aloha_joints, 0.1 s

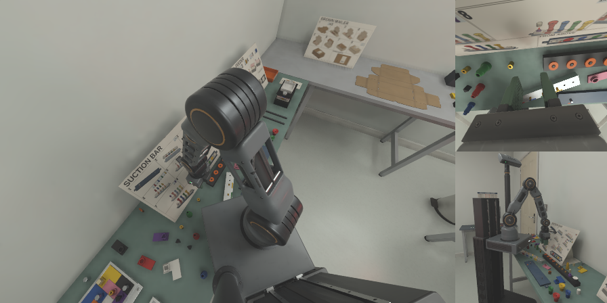R joints -35 23 138 1 19 -14, 307 174 114, 0 0 -100, 75 -66 0, 34. Torso joints 571. Base. Camera 7 146 785, 52 -16 -84, -30 -95 0
[-0.610, 0.408, 2.401, 0.011, 0.329, -0.246, 0.36, 0.571, 0.000, 0.000, 0.000]

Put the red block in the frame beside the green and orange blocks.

[-0.610, 0.408, 2.403, 0.011, 0.328, -0.246, 0.36, 0.571, 0.000, 0.000, 0.104]
